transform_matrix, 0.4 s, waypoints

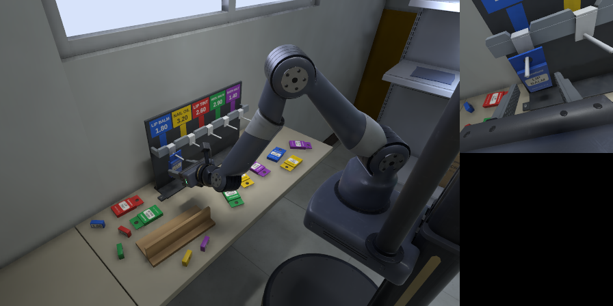R 557 315 132, 94 1 -35, 1 -100 -1, 64. Base. Camera -53 747 737, 54 -60 -59, -73 -68 2
matrix: 0.347 0.008 0.938 0.557 -0.002 -1.000 0.010 0.315 0.938 -0.005 -0.347 0.132; gripper: 0.064
base: 0.000 0.000 0.000

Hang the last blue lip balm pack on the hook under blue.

matrix: 0.347 0.008 0.938 0.536 -0.003 -1.000 0.010 0.310 0.938 -0.006 -0.347 0.131
